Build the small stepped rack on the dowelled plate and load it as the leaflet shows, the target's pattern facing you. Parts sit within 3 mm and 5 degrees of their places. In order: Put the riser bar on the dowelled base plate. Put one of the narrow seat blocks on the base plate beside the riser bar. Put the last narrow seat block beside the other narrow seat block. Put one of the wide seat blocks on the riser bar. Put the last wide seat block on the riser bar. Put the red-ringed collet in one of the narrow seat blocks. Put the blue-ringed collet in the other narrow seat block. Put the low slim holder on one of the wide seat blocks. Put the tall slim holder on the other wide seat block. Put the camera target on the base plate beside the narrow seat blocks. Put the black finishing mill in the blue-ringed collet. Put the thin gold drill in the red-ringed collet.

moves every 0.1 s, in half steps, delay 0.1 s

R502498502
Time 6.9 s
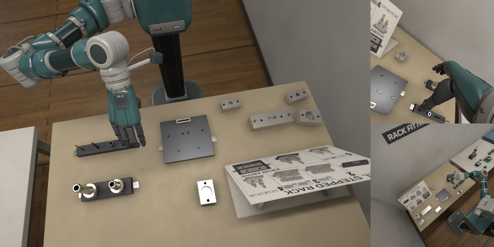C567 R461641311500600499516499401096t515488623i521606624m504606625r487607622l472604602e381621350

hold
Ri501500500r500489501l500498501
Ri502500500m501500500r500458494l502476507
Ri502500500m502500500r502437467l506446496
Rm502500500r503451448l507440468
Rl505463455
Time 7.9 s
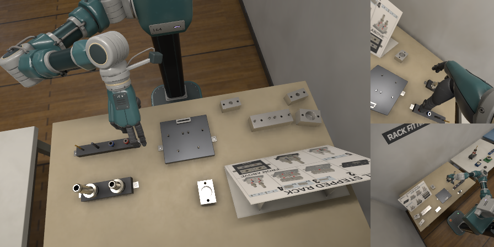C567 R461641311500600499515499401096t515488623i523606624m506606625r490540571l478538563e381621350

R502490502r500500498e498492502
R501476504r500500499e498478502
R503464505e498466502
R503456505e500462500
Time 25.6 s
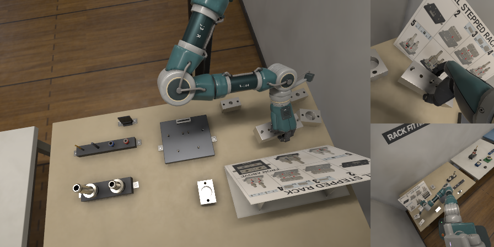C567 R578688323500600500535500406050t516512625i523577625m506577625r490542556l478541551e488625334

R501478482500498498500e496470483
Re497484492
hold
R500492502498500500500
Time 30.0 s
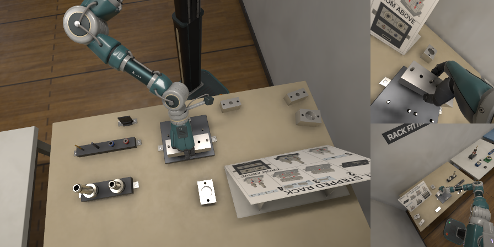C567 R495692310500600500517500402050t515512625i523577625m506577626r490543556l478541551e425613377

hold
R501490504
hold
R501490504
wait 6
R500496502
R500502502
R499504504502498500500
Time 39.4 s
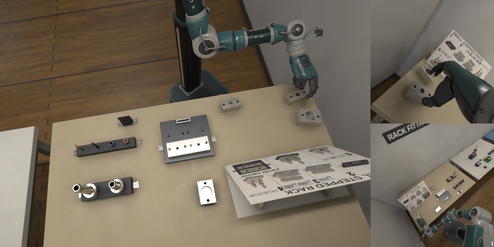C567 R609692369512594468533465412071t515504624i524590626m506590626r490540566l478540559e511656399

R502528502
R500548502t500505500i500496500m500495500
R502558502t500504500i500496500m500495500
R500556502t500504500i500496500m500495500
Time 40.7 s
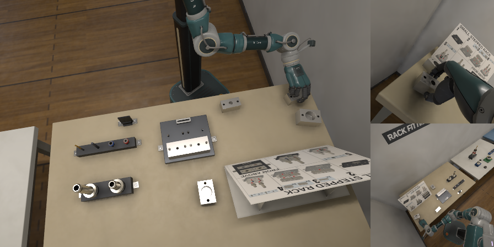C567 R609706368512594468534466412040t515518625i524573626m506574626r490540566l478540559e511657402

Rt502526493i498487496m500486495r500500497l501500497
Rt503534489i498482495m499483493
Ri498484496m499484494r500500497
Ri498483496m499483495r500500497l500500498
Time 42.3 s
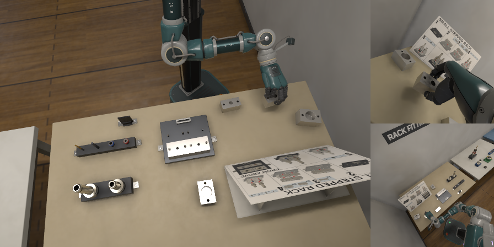C567 R577690358511594468530466411036t515520624i523571625m506570625r490542556l478542551e483657392

R386480464498506502500e394468477
R386484464500506500500e394460479
R388486464500506500500e394450481
R386488464500506500500e396442481
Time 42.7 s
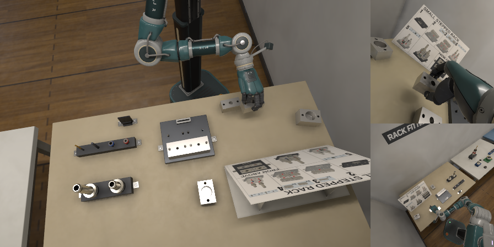C567 R554687350510594467527466410036t515520624i523571625m506570625r490542556l478542551e461651388

R386488464500506500500e398430482
R386492464500506502500e402422482
R386494464498506502500e407412483
R386498464498506500500e414402482
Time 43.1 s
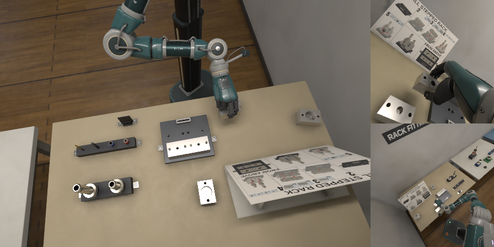C567 R531685342509594467524466409036t515520624i523571625m506570625r490542556l478542551e440638384

R386500466500506500500e422392479
R386504464500506502500e436390479
R386508464500506502500e449388477
R386512464500506502500e463390475
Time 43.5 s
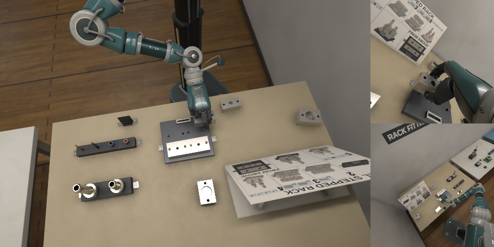C567 R508686334508594467520466408036t515520624i523571625m506570625r490542556l478542551e425617381

R388516466500506500500e478396471
R399522470
R419528474
R448526485500502502500
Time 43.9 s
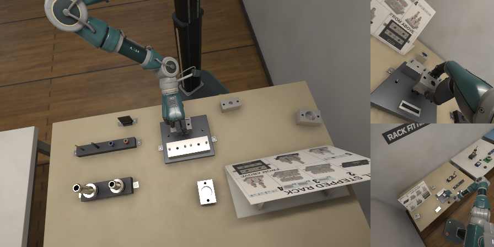C567 R486691327507594467518466408036t515520624i523571625m506570625r490542556l478542551e420598376

R477518495
R495510503
hold
hold
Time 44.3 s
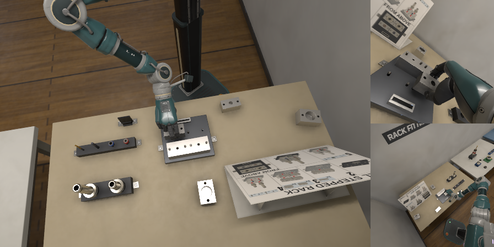C567 R482695325506594467517466408036t515520624i523571625m506570625r490542556l478542551e419597376

R500496502
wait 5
R502498502
R504502503504498501500
R503504505508498501500
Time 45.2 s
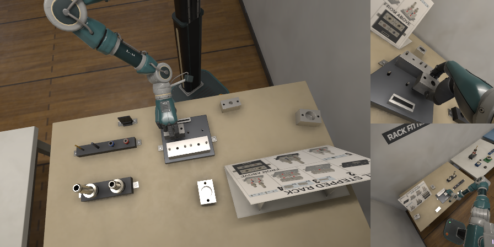C567 R481695325506594467517466407036t515520624i523571625m506570625r490542556l478542551e419597376

R503504505510498501500
R505504505508498501500
R504506503
R502506502
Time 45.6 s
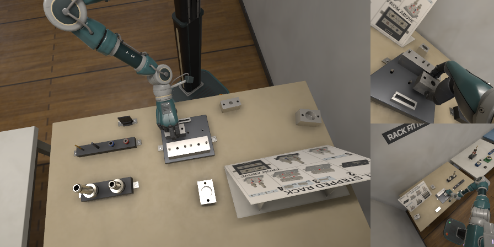C567 R482697326506596473519472406036t515520624i523571625m506570625r490542556l478542551e419597375

R499506504
R499506504
R502508502
R502508502
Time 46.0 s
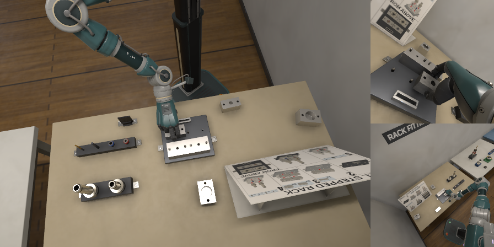C567 R482698326506596473519472406036t515520624i523571625m506570625r490542556l478542551e419599376

R502508502
R501506504
R502506502
R502508502
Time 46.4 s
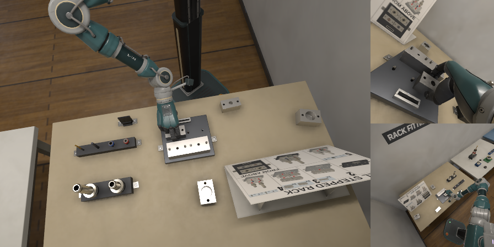C567 R482700326506596472519472406036t515520624i523571625m506570625r490542556l478542551e419601378

R502510502
R500512502
hold
hold
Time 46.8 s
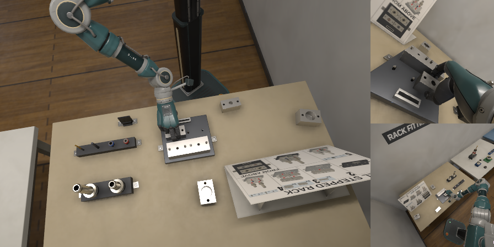C567 R482701326506596472519471406035t515520624i523571625m506570625r490542556l478542551e419602378

R500508502t501526493i500488497m499488496r500501500
R500506502t500509498i500496499m500496499
Rt500499500i500501500m500501500r500499500
Rt500499500i499501500m500501500r500499500
R502504502t500498500i499501500m500502500
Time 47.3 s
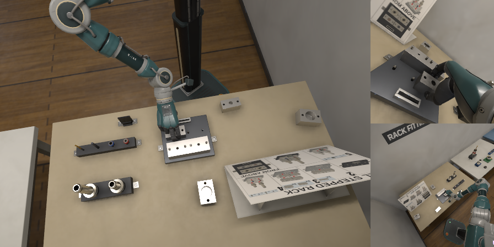C567 R482701326506596472519472406038t515519624i524572625m506571625r490542556l478542551e419602378

Rt500498500i500502500m500503500
Rt500495500i500505500m500507500r500500501l500499501
Rt500498500i500504500m500506500r500498503
R502492500t500495500i500507500m500512500r500499506l501498505
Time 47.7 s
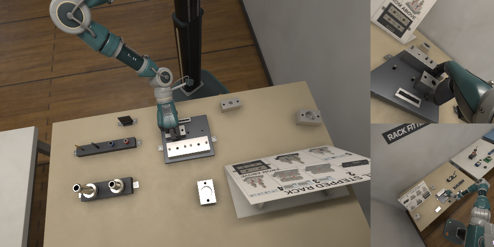C567 R482701326506596472519471406043t515516624i523575625m506573625r490542556l478542551e419603378

R500478498t500491500i500511500m501519500r500499504l501499504
R501458496t500491500m501522499r500500503l500500504
R502450498r500500502l500499504
R521448509i501503500r500500502l500499504
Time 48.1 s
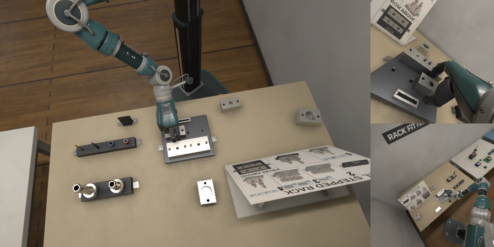C567 R482697326506596472519472406065t515507624i523586625m507588625r490540562l479540555e419598376

R541458526i501501500m500496501r500500502
R565468543498500500500m500493501r500500502
R582478552496498499500r500500502
R593484557m500497500
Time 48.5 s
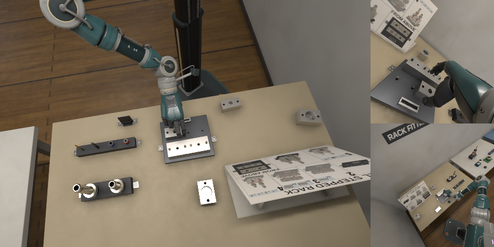C567 R489689330506596472519472406070t515505624i524589625m507592625r490540564l478539559e420594374

R595490558496498499500e517602535
R595494558496498499500
R593498555496496499500
R593500557
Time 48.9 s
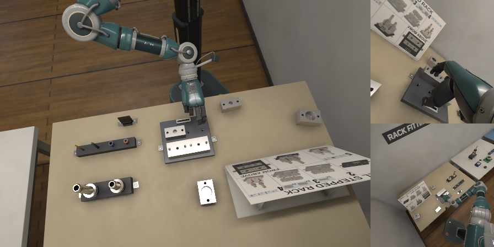C567 R507686341506595469520469407069t515505624i524588625m507589625r490540566l478539559e423615381

R593502557496498497500
R595506558496498497500e566594535
R591512555496498499500e572584532
R576518547498498500500e563564527
